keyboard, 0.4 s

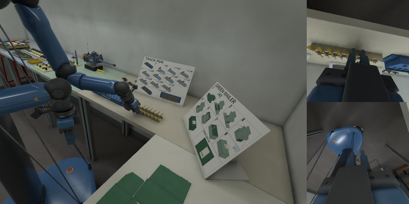R -293 459 453, 0 100 0, 44 0 -90, 18. L -60 516 785, 30 85 44, -83 0 56, 17. Base. Camera 547, 5 49 87, 100 -9 0

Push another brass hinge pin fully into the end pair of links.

L> f6 x17
